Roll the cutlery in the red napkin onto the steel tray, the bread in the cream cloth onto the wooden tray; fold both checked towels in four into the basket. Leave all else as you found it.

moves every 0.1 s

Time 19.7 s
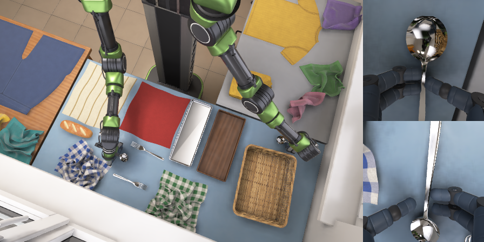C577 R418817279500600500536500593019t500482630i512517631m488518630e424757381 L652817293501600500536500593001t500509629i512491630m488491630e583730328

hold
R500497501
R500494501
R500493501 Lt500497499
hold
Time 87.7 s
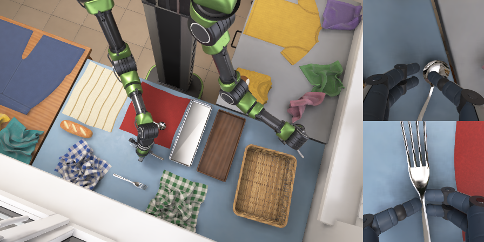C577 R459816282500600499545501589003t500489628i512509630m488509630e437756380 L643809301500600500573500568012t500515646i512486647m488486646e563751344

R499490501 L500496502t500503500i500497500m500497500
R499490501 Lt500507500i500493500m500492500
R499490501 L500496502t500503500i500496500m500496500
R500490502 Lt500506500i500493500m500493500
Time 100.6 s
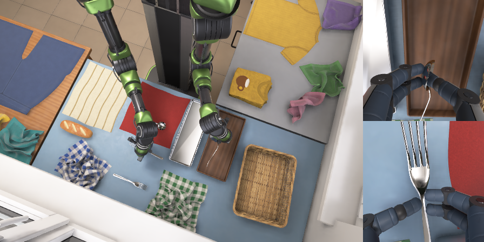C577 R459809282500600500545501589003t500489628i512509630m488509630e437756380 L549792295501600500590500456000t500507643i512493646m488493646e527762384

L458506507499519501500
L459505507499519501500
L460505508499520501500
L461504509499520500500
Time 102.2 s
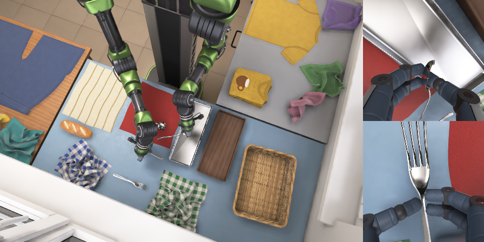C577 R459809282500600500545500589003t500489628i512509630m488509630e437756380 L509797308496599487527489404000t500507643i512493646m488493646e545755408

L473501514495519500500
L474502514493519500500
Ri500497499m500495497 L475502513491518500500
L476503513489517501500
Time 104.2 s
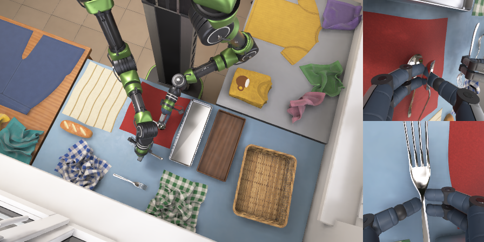C577 R459809282500600500545500589003t500489628i512509631m488509630e437756380 L480804319471579446464439430000t500508644i512493646m488493646e578745395

Ri500496498m500496498 L500507501
L500505501
hold
hold
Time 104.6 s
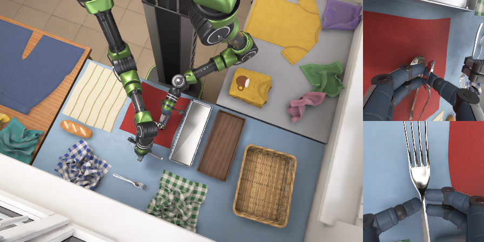C577 R459809282500600500545500589003t500489628i512509631m488509630e437756380 L480806319471579446464438430000t500508644i512493646m488493646e577746395

hold
L499501502
L499502502
L499504501
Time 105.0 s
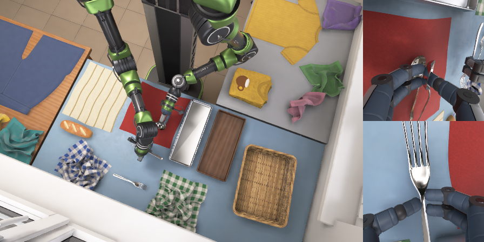C577 R459809282500600500545500589003t500489628i512509631m488509630e437756380 L480806320471579446464438430000t500508644i512493646m488493646e577746395

L500505501
L500506501
L500505501
L499504501
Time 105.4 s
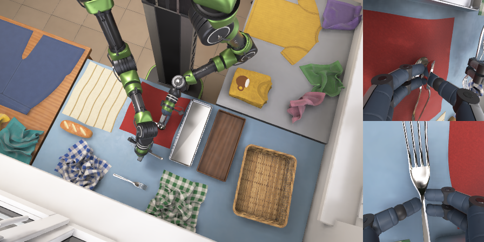C577 R459809282500600500545500589003t500489628i512509631m488509630e437756380 L480808319471579446464438430000t500508644i512493646m488493646e577746395

L499503501t500493497i500506498m500507497
L499502501t500498499i500502499m500502499
L499500500t500501500i500499500m500499500
Lt500502500i500498500m500498500
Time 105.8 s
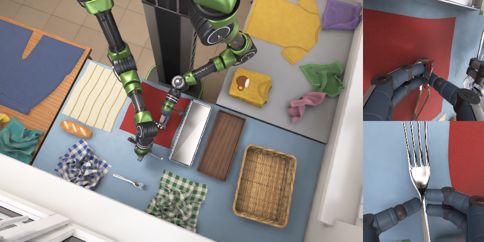C577 R459809282500600500545500589003t500489628i512509631m488509630e437756380 L480809319471579446464438430000t500509644i512493646m488491646e576746395

L499498500t500500499i500499500m500500499
L499498500t500501500i500499500m500499500
Lt500504500i500496500m500496500
Rt500504498i500495497 L499498500t500510501i500492500m500491500
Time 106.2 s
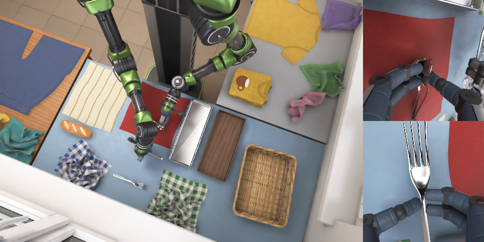C577 R459809282500600500545500589003t500489628i512509631m488509630e437756380 L479809319471579446464438430003t500511644i512491646m488490646e576747395

L499498500t500506501i500494500m500495500
L499498500t500507501i500490500m500493500
L499497501t500504501i500491501m500495501
L500496501t500505501i500490501m500495501
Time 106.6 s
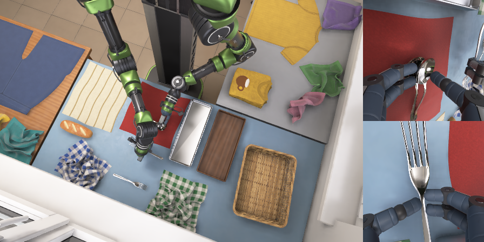C577 R459809282500600500545500589003t500489628i512509630m488509630e437756380 L479808319471579446464438430021t500520645i512481646m488481647e575747396

L500495502t500504500i500490501m500496500
L500495502t500503500
L500494503t500503500i500494501m500498500
L500492503i500496500
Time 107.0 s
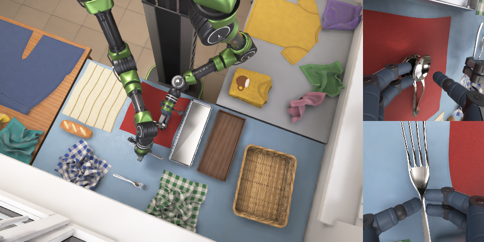C577 R459809282500600500545500589003t500489628i512509630m488509630e437756380 L479806319471579446464438430031t500523645i512473647m488478647e576746396

L500490503i500498500m500499500
L500486502i500499500
L500483502i500501500
L500481502i500503500
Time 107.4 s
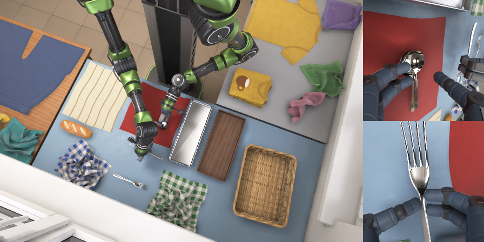C577 R459809282500600500545500589003t500489628i512509630m488509630e437756380 L479802319471579446464438430032t500524646i512472647m488477647e577745396

L500481502i500505500
L500483502
L500486501
L500491501
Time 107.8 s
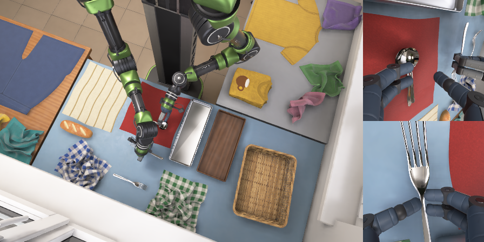C577 R459809282500600500545500589003t500489628i512509630m488509630e437756380 L480797320471579446464439430030t500524646i512477647m488477647e579744396

hold
hold
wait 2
L500499501
R499498502 L502499500501499499500t500501500i500499500m500499500
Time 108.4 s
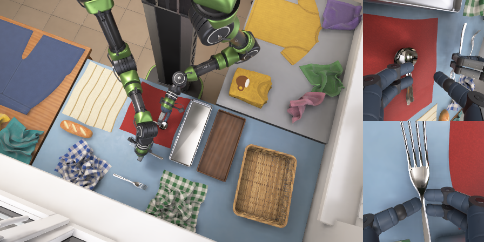C577 R459809282500600500545500589003t500489628i512509630m488509630e437756380 L480797319471579446464438430030t500524646i512477647m488477647e579744396

R499498503 L506498497503498499500
R499497505 L510497493505496499500t500502500i500498500m500498500
R499497507 L515496489507494499500
R498496508 L520496485509492499500t500502500i500498500m500498500
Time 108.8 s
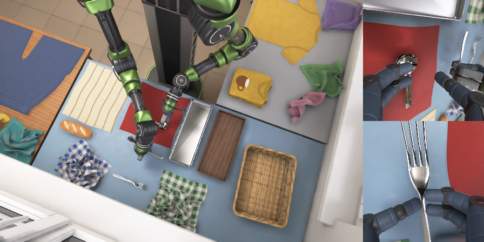C577 R458809283500600499545501589003t500489628i512509630m488509630e437756380 L483796317474582449466442426033t500526646i512475647m488476647e577744401

R498495509 L523495482510491498500m500498500
R498494510 L525494480511490498500t500502500i500498500m500497500
R498494510 L526493479511490498500t500502500i500498500
R498495510 L527493479512489498500t500503500i500497500m500497500
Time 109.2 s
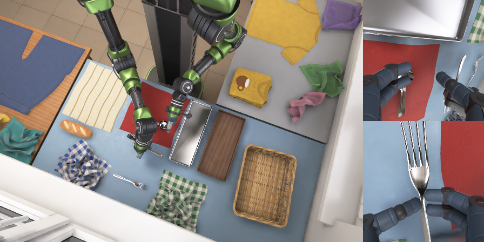C577 R458808286500600499545501589003t500489628i512509630m488509630e436757383 L490795311480588456473452416037t500528646i512474647m488473647e565746413

R498495510 L528494479512490498500t500502500
R498495511 L528494479512490498500t500502500i500497500m500498500
R498494511 L527495479512490498500
R498495512 L525494480512491498500t500502500m500498500
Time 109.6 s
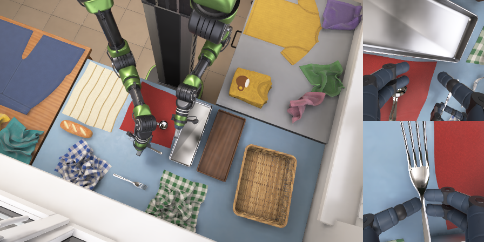C577 R457806289500600499545501589003t500489628i512509630m488509630e435758385 L500794304487594468484466407043t500530646i512470647m488471647e550750416

R499496515 L521495481511492498500
R500497518 L517496483511494497500m500499500
R502498523500499500500 L512497485510495497500
R503499527 L507498486509497497500
